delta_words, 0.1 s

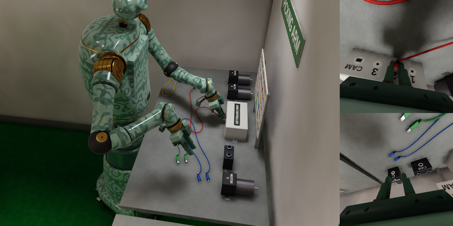R 82 969 978, 52 83 -19, 32 2 95, 29. L 276 1084 1357, 49 87 -9, 17 1 98, 12. Base. Camera 1932, -1 62 79, 100 1 0

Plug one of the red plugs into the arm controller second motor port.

R right 0 L left 1 tipaway 0 close 12 B500500500
